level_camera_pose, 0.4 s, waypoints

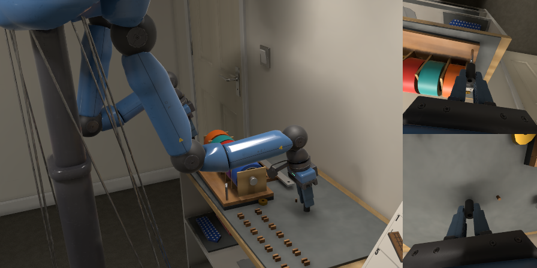R 275 766 1324, 18 98 6, -31 0 95, 19. L -80 671 1724, 33 94 10, -31 0 95, 19. Base. Camera 814, -2 37 93, 100 7 0
R569691581518598506469500595019 L480668681533594510469500595019 B500500500

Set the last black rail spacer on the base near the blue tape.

R560680583519598506469500595000 L480668681533594510469500595000
